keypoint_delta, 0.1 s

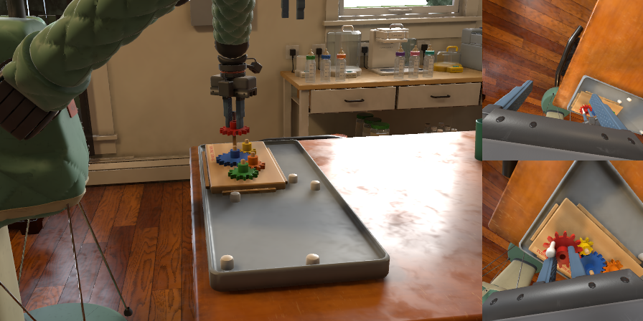R -25 309 1233, 0 100 0, 85 0 -52, 22. L 147 53 1488, 0 100 0, 26 0 -96, 110. Camera 420, -1 32 95, 100 3 0

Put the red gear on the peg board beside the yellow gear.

R499504500519501488481501511 L500500500500500500500500500
